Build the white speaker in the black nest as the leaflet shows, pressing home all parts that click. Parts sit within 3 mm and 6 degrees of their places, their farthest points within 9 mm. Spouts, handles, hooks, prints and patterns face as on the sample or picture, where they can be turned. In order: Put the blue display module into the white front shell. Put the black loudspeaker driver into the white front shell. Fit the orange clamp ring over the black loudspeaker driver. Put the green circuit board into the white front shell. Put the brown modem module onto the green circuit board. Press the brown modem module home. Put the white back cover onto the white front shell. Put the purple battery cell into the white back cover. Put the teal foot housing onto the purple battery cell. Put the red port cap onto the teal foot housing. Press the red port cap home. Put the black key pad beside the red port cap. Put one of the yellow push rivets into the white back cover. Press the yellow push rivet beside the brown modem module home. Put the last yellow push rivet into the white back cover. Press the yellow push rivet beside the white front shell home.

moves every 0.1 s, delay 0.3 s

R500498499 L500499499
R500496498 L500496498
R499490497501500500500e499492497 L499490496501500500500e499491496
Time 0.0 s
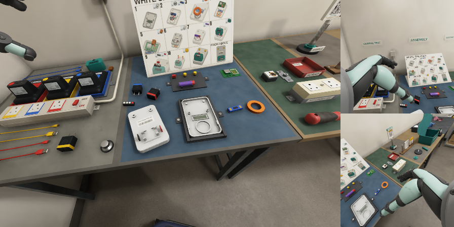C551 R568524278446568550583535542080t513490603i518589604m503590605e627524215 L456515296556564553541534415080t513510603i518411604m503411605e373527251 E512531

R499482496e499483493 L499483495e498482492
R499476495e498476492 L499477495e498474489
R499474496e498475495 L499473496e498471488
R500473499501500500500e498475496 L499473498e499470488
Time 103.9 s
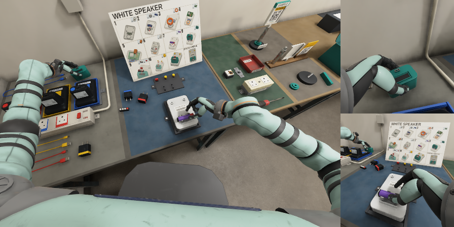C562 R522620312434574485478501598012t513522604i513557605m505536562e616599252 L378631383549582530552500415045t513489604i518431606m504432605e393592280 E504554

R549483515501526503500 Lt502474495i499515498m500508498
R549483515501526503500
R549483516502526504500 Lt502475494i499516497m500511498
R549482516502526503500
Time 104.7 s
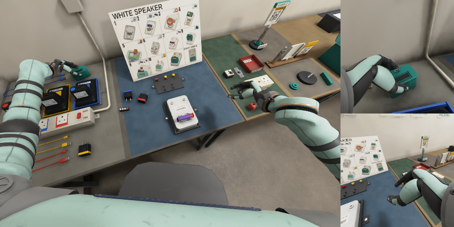C562 R563605327435566537549500587017t513519604i513560605m505536562e624595232 L378631383549582530552500415042t513488604i517433605m503433605e393592280 E504554

R522499507501512501500 L500480499
R511501502501507500500 L500468499
L500459499
L501457498
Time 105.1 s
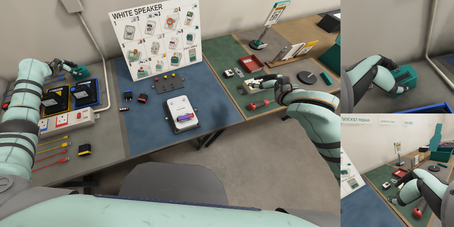C562 R582600333448562559575500566017t513519604i513560605m505536562e621599231 L378629383549582530552500415042t513488604i517433605m503433605e392592280 E504554

L501458498
L500466499
L500476499
L501486499
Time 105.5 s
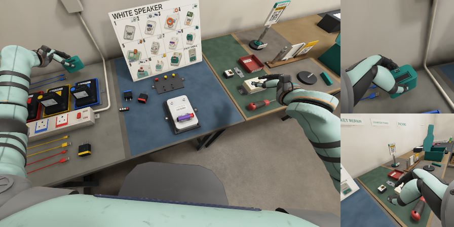C562 R585600334452561563579500561017t513519604i513560605m505536562e620600231 L378614383549582530552500415042t513488604i517433605m503433605e388587279 E504554

hold
hold
hold
B499497503
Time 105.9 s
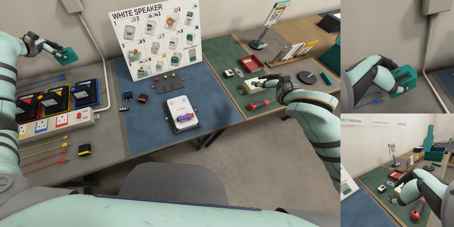C562 R585600334452562563579500561017t513519604i513560605m505536562e620600231 L378603383549582530552500415042t513488604i517433605m503433605e386583279 E504554

Lt501475494m501510498 B497488512
B494475524
B492463536
B490453545
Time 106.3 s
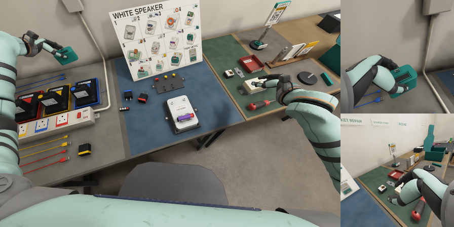C562 R585600334452562562579500561017t513519604i513560605m505536562e620600230 L378604382549582530552500415042t513488604i517433605m503433605e387583279 E504554

B488445552
B488440557
L500499500 B488439559
R500499501 B489442556
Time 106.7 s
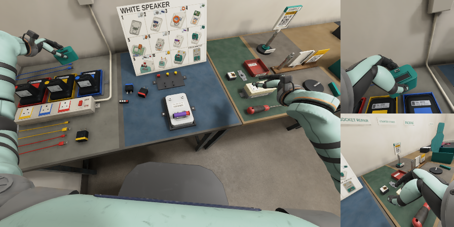C562 R586600334452562563579500561017t513519604i513560605m505536562e618600229 L379603382549582530552500415042t513488604i518433605m504433605e385583282 E504554

B489447551
B490455544
B492465534
L497500499500500500500 B495477522
